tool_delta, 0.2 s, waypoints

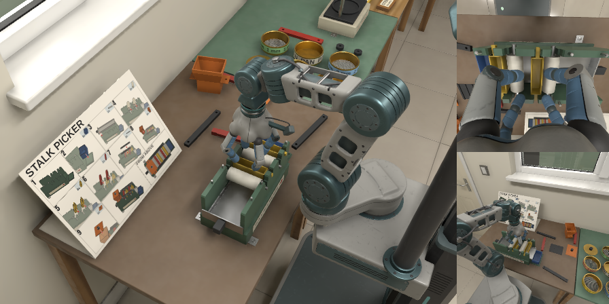R 58 956 828, 0 100 0, -95 0 -31, 56, tips 0 -36 157, 42 0 158, 0 39 158, -36 0 157. Camera 1115, 0 75 66, 100 0 0

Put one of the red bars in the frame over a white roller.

R454501478501500502497t500500500i495500499m500497500r499500500
